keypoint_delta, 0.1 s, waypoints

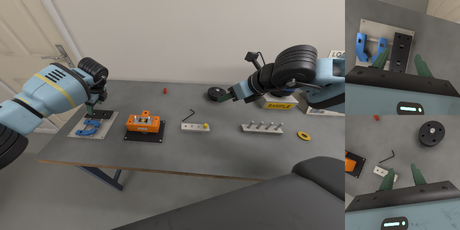R 212 287 362, -29 81 51, 87 1 48, 44. L -377 383 412, -44 90 5, 10 0 99, 66. Base. Head -14 47. Camera 447, 0 73 68, 100 0 0

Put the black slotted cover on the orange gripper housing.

R499499500502501500502502499 L500531497499499500498499501 B499501500 E505497
